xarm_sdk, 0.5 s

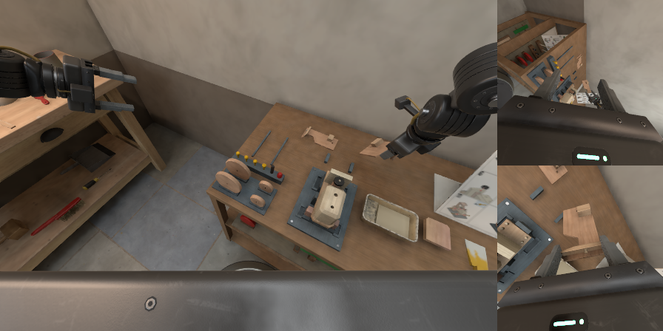R 479 -442 997, 38 -27 -88, 45 -78 43, 72. L 558 317 1122, 43 -75 -51, 25 -44 86, 71. Base. Head 0 55. Camera 123 0 1411, 57 0 -82, 0 -100 0
right.set_servo_cartesian([478.8, -441.9, 997.1, 153.8, -10.2, 35.2])
right.set_gripper_position(555)
left.set_servo_cartesian([558.2, 316.6, 1122.3, 120.4, -0.2, 30.0])
left.set_gripper_position(547)
base.move(0.0, 0.0, 0.0)
head.move(-0.1, 55.0)

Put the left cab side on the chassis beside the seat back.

right.set_servo_cartesian([441.5, -378.6, 996.7, 166.6, 18.2, 49.0])
right.set_gripper_position(470)
left.set_servo_cartesian([557.8, 316.8, 1121.8, 120.4, -0.2, 29.9])
